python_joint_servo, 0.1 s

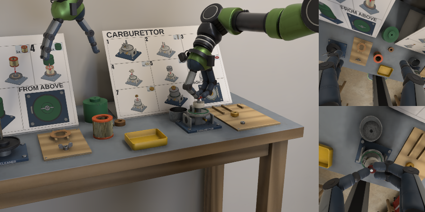R joints -6 15 73 42 -93 84, 541 -95 88, -1 3 -100, 21 -98 -3, 6, tips 0 -12 129, 12 11 130, -12 11 130. L joints 6 43 54 40 -98 88, 716 221 239, 4 0 -100, 0 -100 0, 126, tips 0 75 145, 12 -74 147, -12 -74 147. Torso joints 826. Base. Camera -308 627 423, 79 -54 -31, -57 -82 -1
right.servo_j([-0.104, 0.267, 1.279, 0.728, -1.625, 1.471])
right.gripper.move(0.006)
right.move_thumb(0.000, -0.012, 0.129)
right.move_index(0.012, 0.011, 0.130)
right.move_middle(-0.012, 0.011, 0.130)
left.servo_j([0.112, 0.747, 0.950, 0.706, -1.706, 1.539])
left.gripper.move(0.126)
left.move_thumb(0.000, 0.075, 0.145)
left.move_index(0.012, -0.074, 0.147)
left.move_middle(-0.012, -0.074, 0.147)
torso.move(0.826)
base.move(0.000, 0.000, 0.000)

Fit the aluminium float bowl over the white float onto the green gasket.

right.servo_j([-0.102, 0.261, 1.326, 0.730, -1.658, 1.498])
right.gripper.move(0.004)
right.move_thumb(0.000, -0.011, 0.128)
right.move_index(0.012, 0.010, 0.129)
right.move_middle(-0.012, 0.011, 0.129)
